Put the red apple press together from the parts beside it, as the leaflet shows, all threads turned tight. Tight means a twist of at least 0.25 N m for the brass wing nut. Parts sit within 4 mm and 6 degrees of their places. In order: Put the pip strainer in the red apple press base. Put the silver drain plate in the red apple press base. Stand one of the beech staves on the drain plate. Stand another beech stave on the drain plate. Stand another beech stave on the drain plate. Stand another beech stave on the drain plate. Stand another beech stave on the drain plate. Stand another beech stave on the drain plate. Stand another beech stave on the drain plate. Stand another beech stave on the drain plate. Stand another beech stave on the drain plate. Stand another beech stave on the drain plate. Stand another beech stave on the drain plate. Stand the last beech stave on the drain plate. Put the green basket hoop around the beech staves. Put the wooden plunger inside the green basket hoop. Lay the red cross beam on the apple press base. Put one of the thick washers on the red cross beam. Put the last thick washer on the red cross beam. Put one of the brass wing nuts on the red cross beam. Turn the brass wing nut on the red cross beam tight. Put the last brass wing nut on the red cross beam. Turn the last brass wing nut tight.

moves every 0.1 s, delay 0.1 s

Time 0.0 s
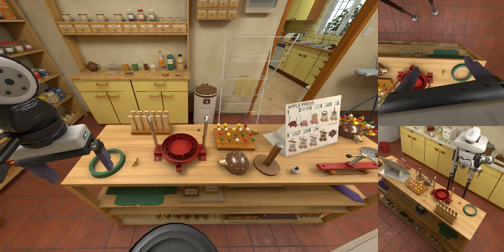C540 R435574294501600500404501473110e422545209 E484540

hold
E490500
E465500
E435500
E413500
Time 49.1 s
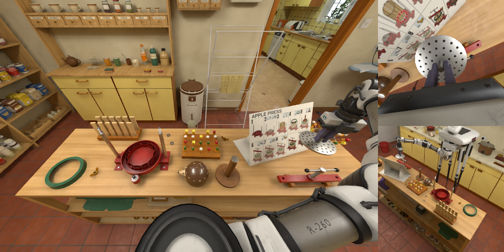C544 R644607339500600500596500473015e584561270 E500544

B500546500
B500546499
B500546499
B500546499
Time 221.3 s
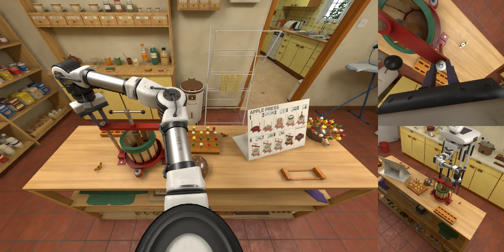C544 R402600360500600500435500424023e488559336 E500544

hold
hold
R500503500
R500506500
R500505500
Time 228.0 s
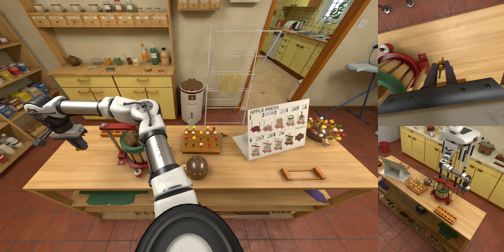C544 R379617343500600500400500504019e469563332 E500544

R524454518500526500500
R530458523500533500500
R534462526500537500500
R535469527500537499500
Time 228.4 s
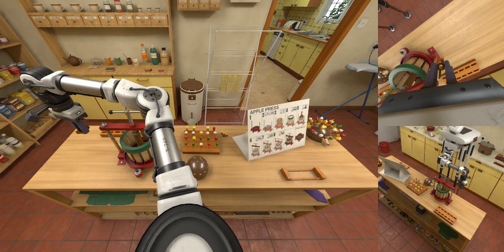C544 R391597351500600500411499545019e480553332 E500544

R532476524500534499500
R524488519500527500500
R517498514500519500500
R509508507500510500500
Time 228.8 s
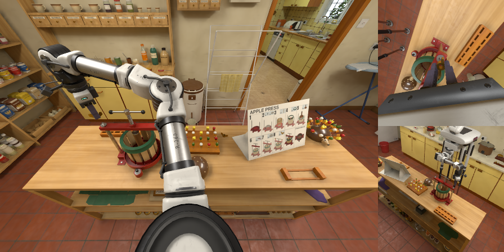C544 R403589361500600500440500580019e488549333 E500544

R502512502500504500500
R500510500
R500505500
hold
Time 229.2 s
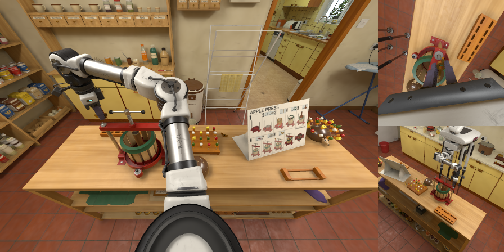C544 R404593362500600500446500584019e489550333 E500544

hold
R500500500
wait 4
R497503497
R494506495
R493507494
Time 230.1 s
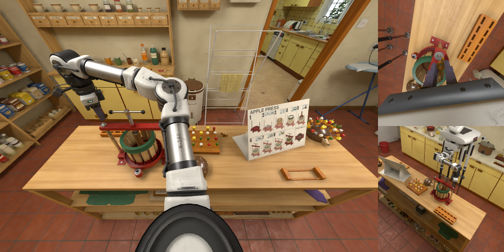C544 R403594361500600500445500584019e488551333 E500544

R495507495
R498506497
R501505499
R502505500
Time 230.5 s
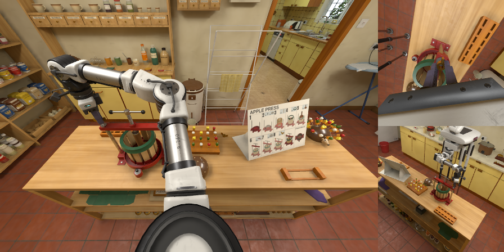C544 R402597359500600500445500584019e488552334 E500544

R501505501
R500505500
R500504500
hold
